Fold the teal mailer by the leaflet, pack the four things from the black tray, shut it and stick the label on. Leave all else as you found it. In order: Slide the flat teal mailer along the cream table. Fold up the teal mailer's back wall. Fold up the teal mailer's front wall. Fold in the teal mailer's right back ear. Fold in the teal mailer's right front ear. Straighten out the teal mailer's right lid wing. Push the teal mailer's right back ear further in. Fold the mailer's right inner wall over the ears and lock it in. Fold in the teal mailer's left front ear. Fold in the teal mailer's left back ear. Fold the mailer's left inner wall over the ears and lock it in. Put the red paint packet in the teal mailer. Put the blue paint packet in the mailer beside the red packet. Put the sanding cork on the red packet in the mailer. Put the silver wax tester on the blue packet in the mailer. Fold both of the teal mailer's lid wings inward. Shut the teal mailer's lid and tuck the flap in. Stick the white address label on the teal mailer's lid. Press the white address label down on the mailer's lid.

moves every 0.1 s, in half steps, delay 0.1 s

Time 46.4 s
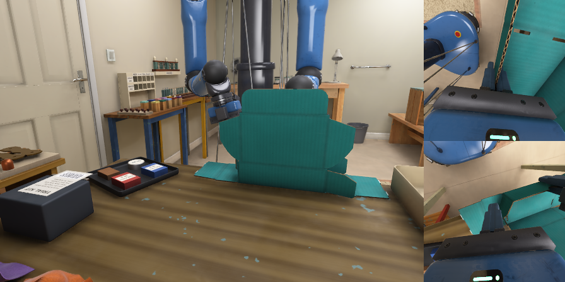C515 R517559444524596485590472467000e487510529 L559572429498600500466499406007e594510500

R505534456505498503500
R513518443
R526506441503500502500
R539502449503500502500
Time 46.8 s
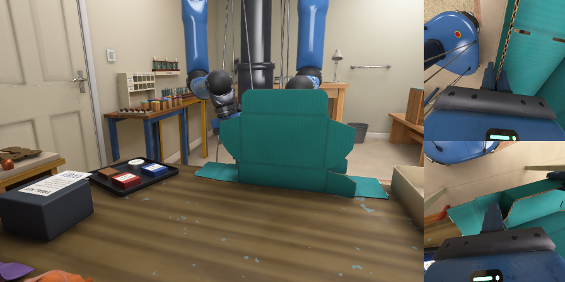C515 R520565436522597489591475467000e488510520 L559572429498600500466499406007e594510500

R553502461504498500500
R561502483504498500500
R560498496
R534486485495502501500
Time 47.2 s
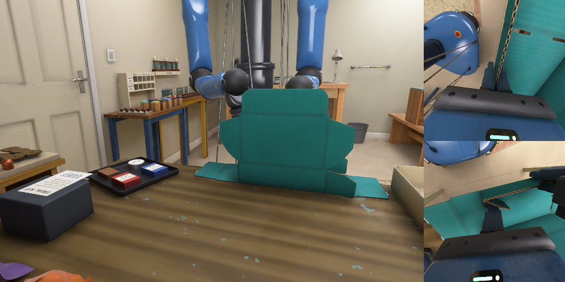C515 R531565430521597492592477467000e493509509 L559572429498600500466499406007e594510500

R504470465486504501500
R483450462479506497500
R468436472474508496500
R448444490474506494500
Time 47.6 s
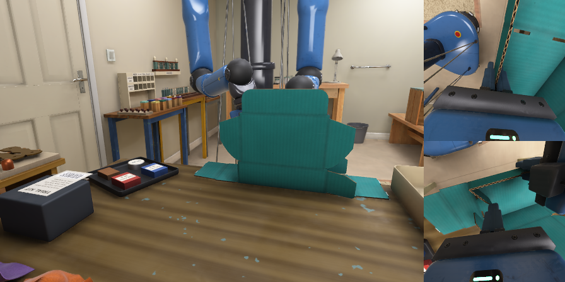C515 R531555424521595479590473467000e493508508 L559572429498600500466499406007e594510500

R432460509478504490500
R422476522484504488500
R419488527487504487500
R419492527488504488500
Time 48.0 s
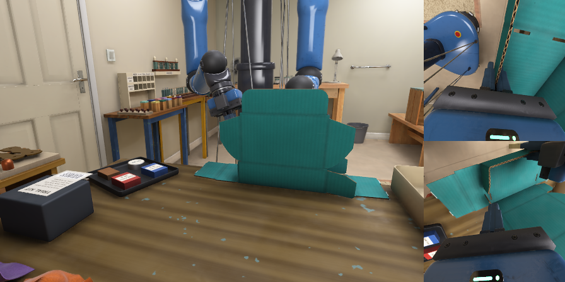C515 R515547427528589464586461469000e488510522 L559572429498600500466499406007e594510500

R426494524488504488500
R455498513
hold
hold
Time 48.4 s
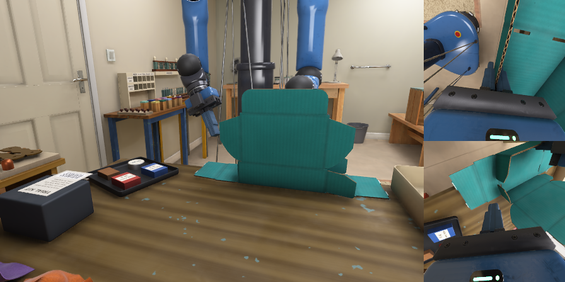C515 R503545432533584457583453470000e488509533 L559572429498600500466499406007e594510500

hold
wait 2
R501502498
R499502497
hold
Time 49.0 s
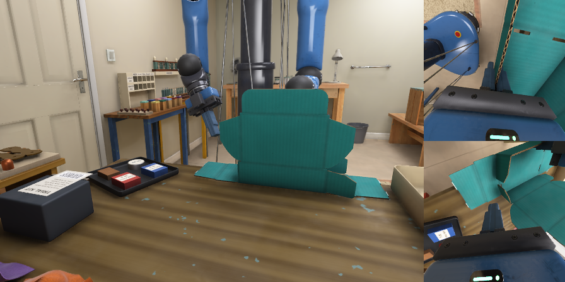C515 R503545432532585458583453470000e488509533 L559572429498600500466499406007e594510500

hold
hold
R467508504496500495500 L504492498505500508500
R436516511493502491500 L505478496509500517500
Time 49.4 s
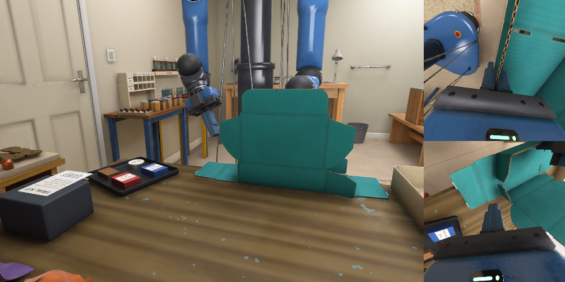C515 R502545432533584457583452470000e488509533 L559572429497600500466499406007e594510500

R428526511494502490500 L505472496510500522500
R439538508494500490500 L505474496510500522500
R467558497498500492500 L502486497507500516500
R499572486500500493500
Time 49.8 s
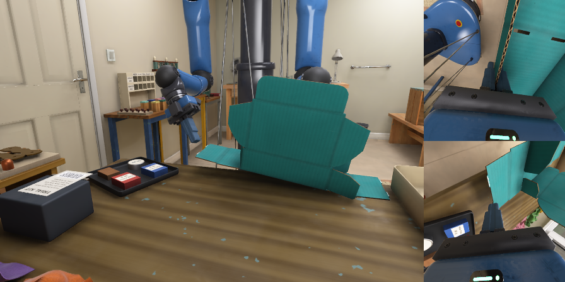C515 R487552434539579453578444472000e492509536 L560565429483598506466499406007e593510501

R525554473
R543528467
R552502463496504502500
R555482462492506505500 L498504499502502501500
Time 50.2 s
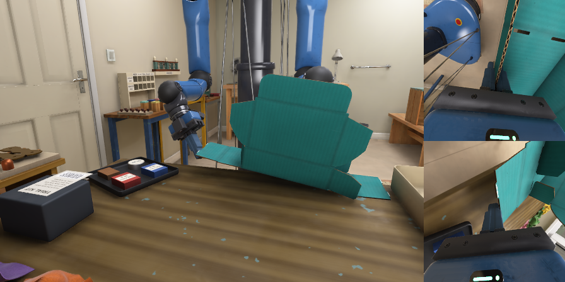C515 R492561428541578452577443472000e490509532 L561565429483598506467500406007e593510501

R559472467496504514500 L493510500500504500500
R552464470500504523500 L493520500499504495500
R554462471502504529500 L493524500498504492500
R554468471504502533500 L493524500497506489500
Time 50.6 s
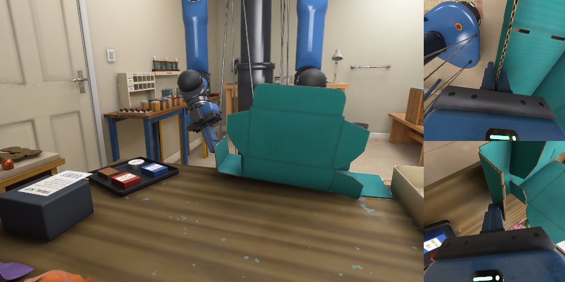C515 R503554422528582449583453470000e488510531 L561568429490599503468500405007e594510501

R555474470504502533500 L496524500497506489500
R555480470501504531540 L497524501497504489500
R541492473497504521500 L497518501500504493500
R526506480491504511500
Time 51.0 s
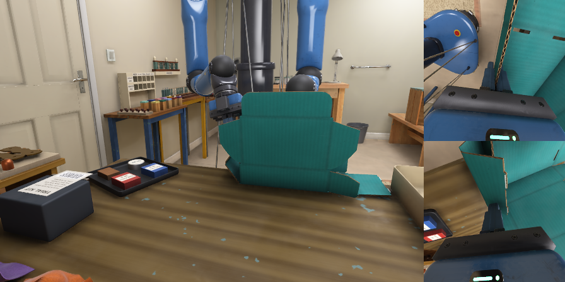C515 R515548417507586450591474468000e489510521 L559572429497600499467498406008e594510501

R518514485490504506500
R516518489492502502500 L503506499
R518518490494500503500
R514520492495502501500
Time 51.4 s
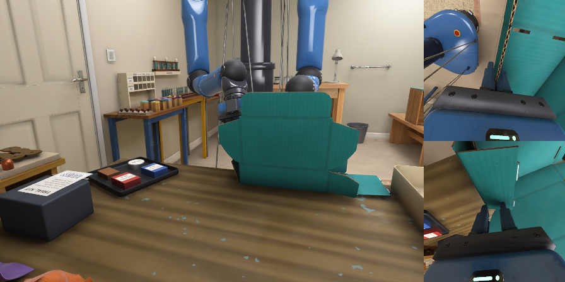C515 R519550414503583445591475467033e490510519 L559572429498600499467498406007e594510500

R500518496495502492500
R484520504497500482500
R473520507497498477500
R474520508498498480500
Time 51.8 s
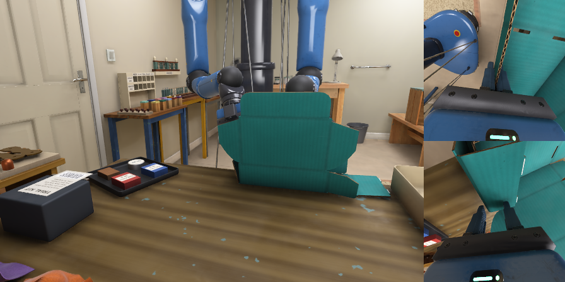C515 R518554415509581442589467468040e488510522 L559572429497600499467499406007e594510500

R484526504500500493500
R498530499503500506500
R510530494505502519500
R519528491506502529500
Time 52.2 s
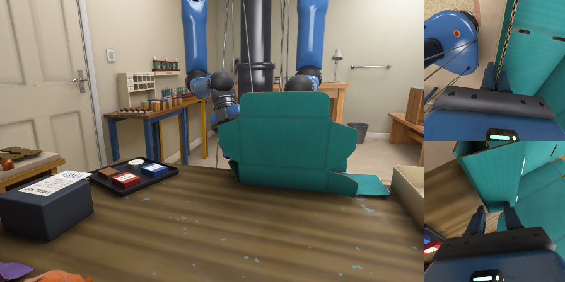C515 R516555415513579440587462469041e487510525 L559571429498600499467498406007e594510500

R524526491504504533500
R522520490503504530500
R509506493503502515500
R497494498502502501500
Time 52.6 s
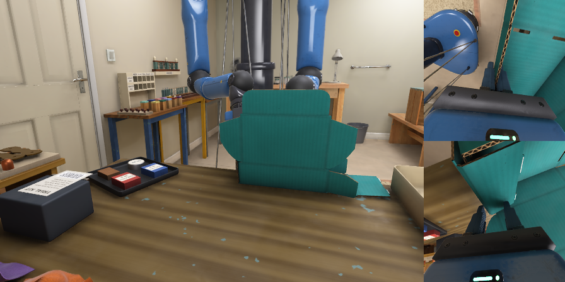C515 R522555413497579439592479467040e490510519 L559572429497600499467498406007e594510500

R494496499501502503500
R496508500500500512500
R498520499500500521500
R499528497497502524500
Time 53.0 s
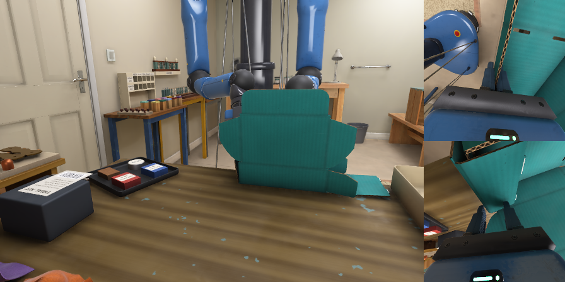C515 R520555414493579439593483467040e490510519 L559572429498600499466499406007e594510500

R499532497498502527500
R497534498501502526500
R498522496
R499510497501500505500
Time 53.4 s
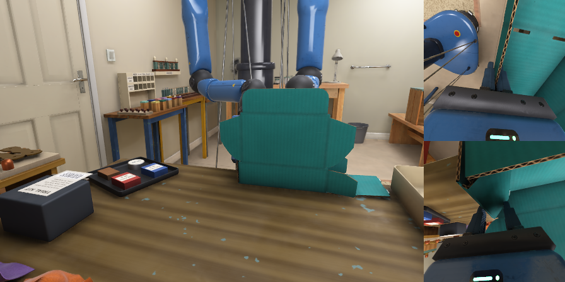C515 R520560414478575438594499466040e492510516 L559572429498600499466499406007e594510500

hold
hold
R500520496503500506497
R501534494506500510500
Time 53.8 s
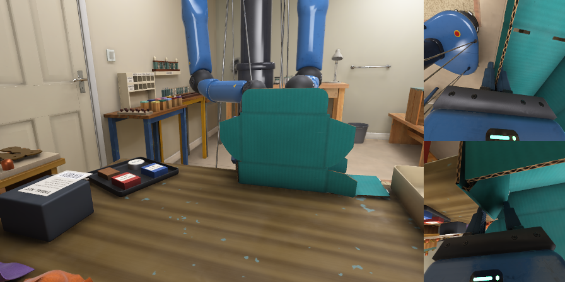C515 R520560414477575438594500466040e492510516 L559572429498600499466499406007e594510500

R500538493506500513500
R500534493505498512471
R500522496502498504500
R502510497500500493500
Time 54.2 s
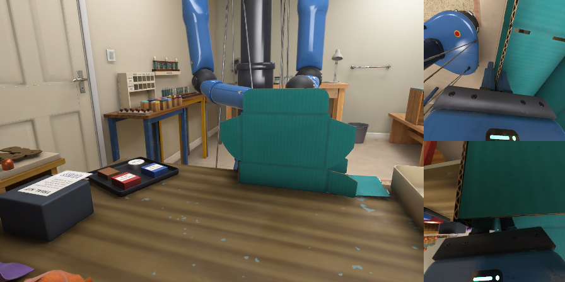C515 R519567413471575440594510467018e495509512 L560572429498600500466499406008e594510500

R503506495497502489500
R502504497497502489500
R499504497495502488500
R498504496496502491500
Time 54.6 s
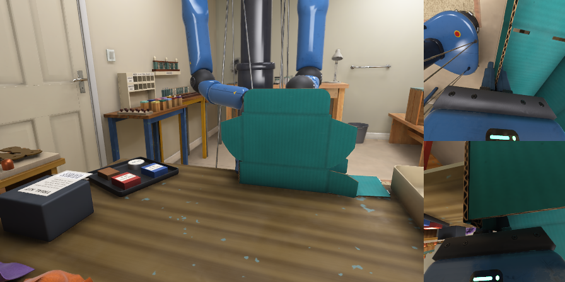C515 R519567413478576439594501467013e493509514 L560572429498600499466499406007e594510501

R498510496498500499500
R499518497501500505500
R499526497503500506500
R498530499504500509493
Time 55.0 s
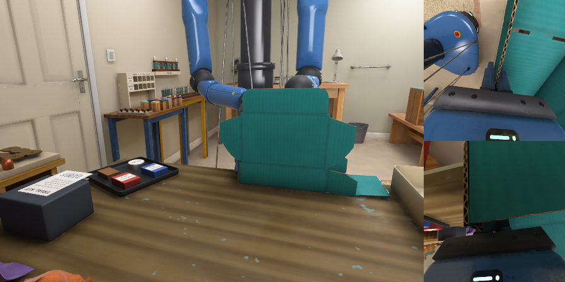C515 R519568413478576438594500467014e493509515 L559572429498600499466499406007e594510500

R497530498505502515493
R495530497507502520493
R495530497506502525500
R494530499508504530500
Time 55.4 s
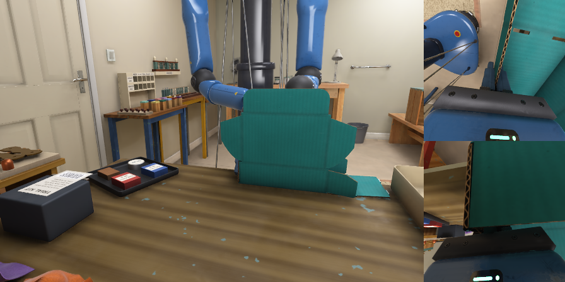C515 R519568413474576441595508468015e494509513 L559572429498600499467499406007e594510500

R494532499509504533492
R494532499509504533492
R494532499507506527491
R495532497503508518490
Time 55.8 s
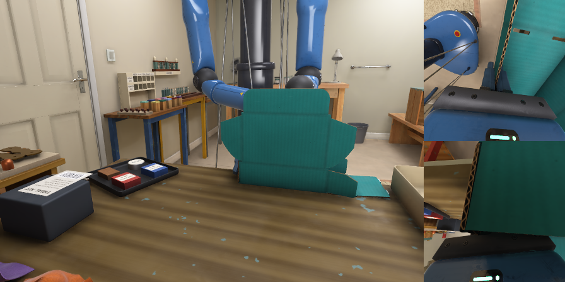C515 R518568414466575443593520471020e497508510 L559572429498600499467499406007e594510500

R498526496498508503490
R500518496493506489490
R503512495491504481490
R503504495489504480491
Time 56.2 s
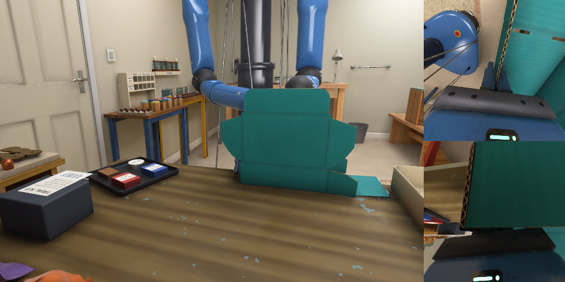C515 R519569413473577442594509468016e495509512 L559572429498600499467499406007e594510500

R501502494491502488492
R499502495494500499493
R501502494495500504493
R501504494496500502493
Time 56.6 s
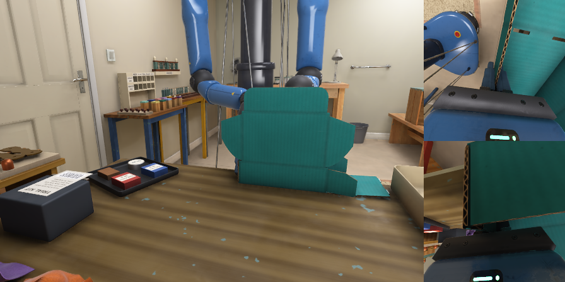C515 R519568413479577440594500467013e493510515 L559572429499600499466499406007e594510500

hold
R499504495
hold
hold
L503506499502502497513
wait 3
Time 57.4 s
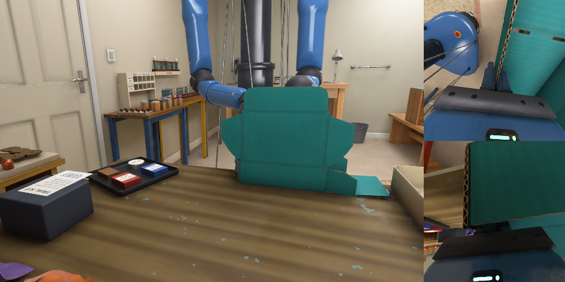C515 R519568413479577439594500467013e493509515 L559572429499600500466499406007e594510500

hold
hold
L511486493
L529452487
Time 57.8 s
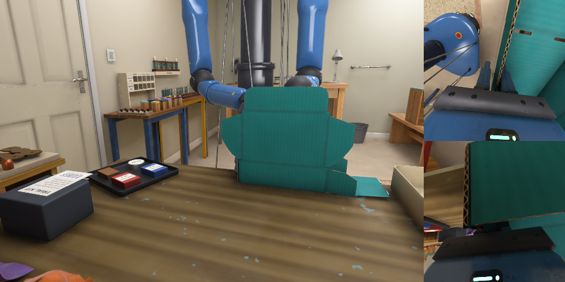C515 R519568413479576439594500467013e493509515 L559572429500600500466500406020e594510500

L537432485501496503500
L534430485504490505500
L528442488505484508480
L514462492506478510500
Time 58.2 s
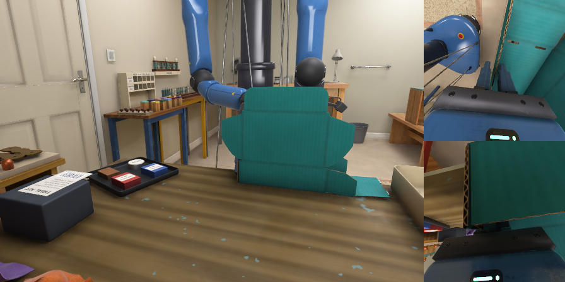C515 R519568413479576439594500467013e493509515 L566558427498600501469500405020e593510500

R488506488499496502500 L506482497506472513500
R465504473499490502500 L502494501505470515500
R445504463497486501500 L498502503504472514500
R440504460497486501500 L496504502504472514500
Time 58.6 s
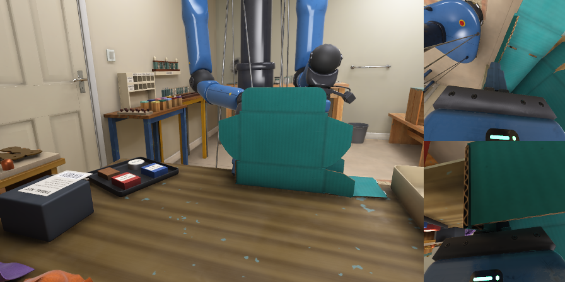C515 R516568411481577439595500470013e492509515 L568552427488599503488502401000e593510500

R443504459497486501500 L498504503503472515500
R443504459497484501500 L498504503503472515500
R455504469496488502500 L498524496503472511500
R480504483 L496562484504476505500
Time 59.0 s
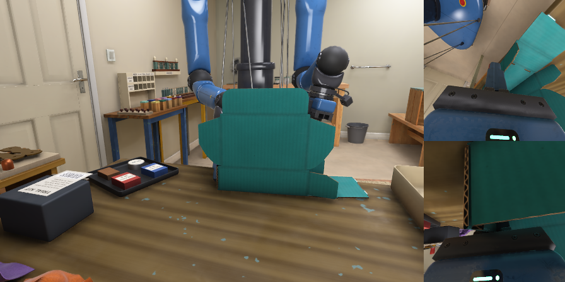C515 R503568403488577437598500481013e490509514 L567552428476597501509504401000e593509504

R495504492 L498572471506476501500
L507550460507472500500
L505526452508470498500
L495510446510470494500
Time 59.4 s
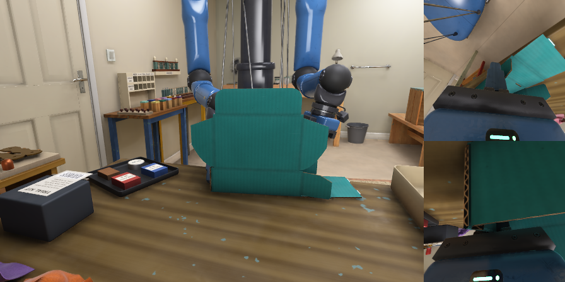C515 R500568401489577437599500483013e490509513 L567564423474597500529508405000e592510500

L481504445510470494500
L467502453510470494500
L455502466509468496500
L445502484508468495500
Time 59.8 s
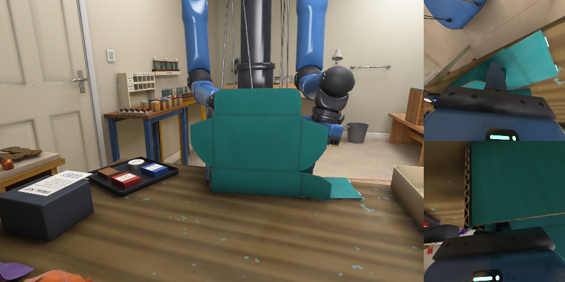C515 R500568401488577437598500482013e490509513 L563565412478597502551514415000e590510488

L447504499508470495500
L454504508509470496500
L463504515509468496500
L473502519506468497500
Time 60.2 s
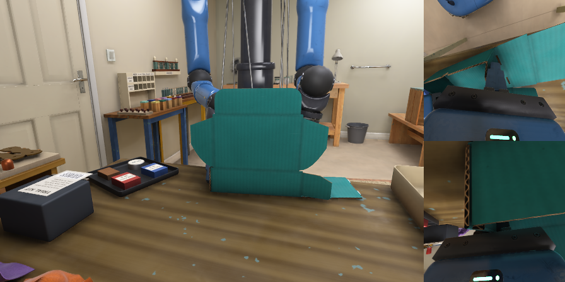C515 R500568401489576436599501483013e490509513 L551565412481598503570516430000e588509484

L483504497503468502500
L493506457498468511500
L510506432496468519500
L528506433497470521500
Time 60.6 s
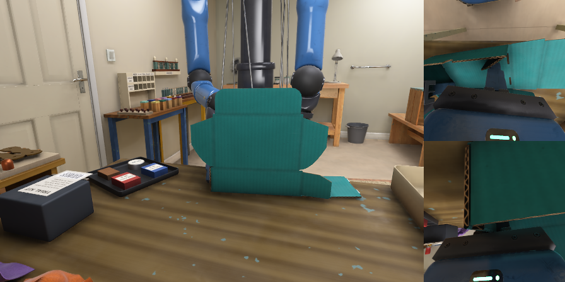C515 R500568401489576436599500483013e490509513 L547565410478598501585519450000e588509483

L549504448500472523500
L570500464505474526500
L582498471510478527500
L583496470516482528500
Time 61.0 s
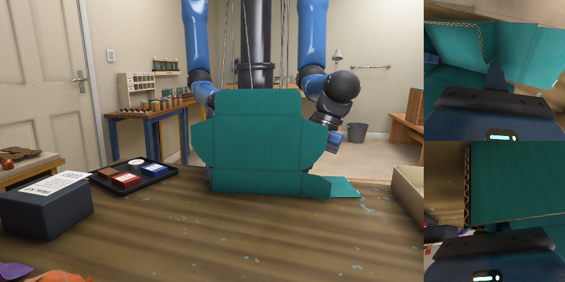C515 R500568401489577437599500483013e490509513 L557565399462592495589535470000e590509480

L569498454522490527500
L547500432523498525500
L520498423521502519500
L496500428518506513500
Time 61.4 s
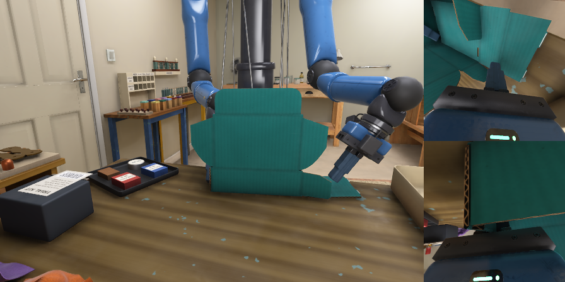C515 R500568401489576437599500483013e490509514 L571563389443582504581556484000e595505464

L483504434514508508500
L468506449512508507500
L447512471510508506500
L443516499508506507500
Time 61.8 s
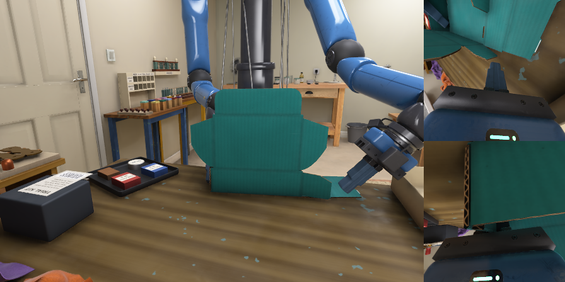C515 R500568401489577437599500483013e490509514 L568563376437576516575565487000e598492439

L456518520507504509500
L483516537504500509500
L515510546498494508500
L525506547491490504500
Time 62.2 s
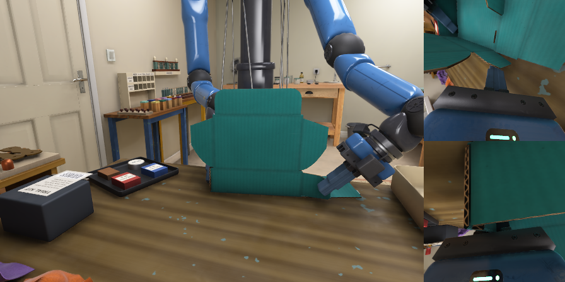C515 R500568401489577437599500483013e490509514 L558565380433571521570570487000e595491438

L512506547483486497500
L498506543478482490500
L486506540476480486500
R499504495497502501500 L475506534474482485500
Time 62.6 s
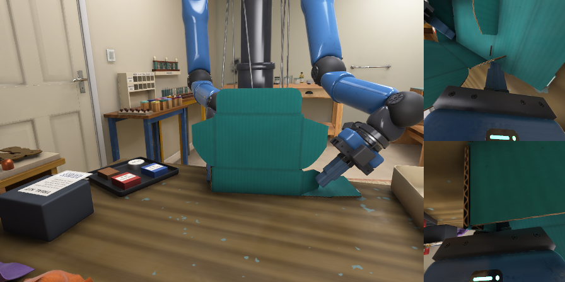C515 R500568401490576436599500484013e490509514 L561565390433574505573567487000e594505463

L469506528475484479500
L465504521478488473500
L461504512482492471500
L458504501486496469500
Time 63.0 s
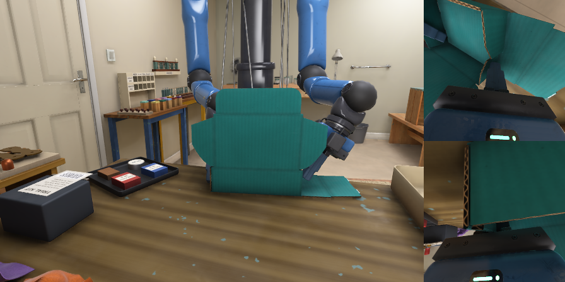C515 R500568401489576436599500484013e490509513 L555565397447583483585551485000e591509485

L451504485493500468500
L452500483502502473500
L474486508506502485500
R503504495 L500468532506502497500
